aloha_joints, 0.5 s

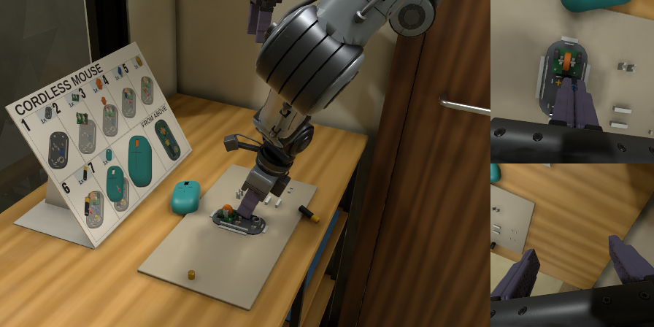R joints 15 0 -7 98 26 -112 130, 500 -207 286, 3 13 -99, 54 -83 -9, 94. L joints 34 36 -95 89 -16 -51 -72, 364 154 37, 35 0 -94, 0 -100 0, 5. Torso joints 701. Base. Camera 67 952 646, 31 -80 -51, -92 -39 5
[0.598, 0.624, -1.666, 1.551, -0.287, -0.888, -1.264, 0.06, 0.254, 0.008, -0.125, 1.717, 0.454, -1.958, 2.270, 1.00, 0.701, 0.000, 0.000, 0.000]

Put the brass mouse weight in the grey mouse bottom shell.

[0.603, 0.641, -1.652, 1.587, -0.313, -0.905, -1.253, 0.22, 0.254, 0.007, -0.125, 1.717, 0.454, -1.958, 2.270, 1.00, 0.701, 0.000, 0.000, 0.000]
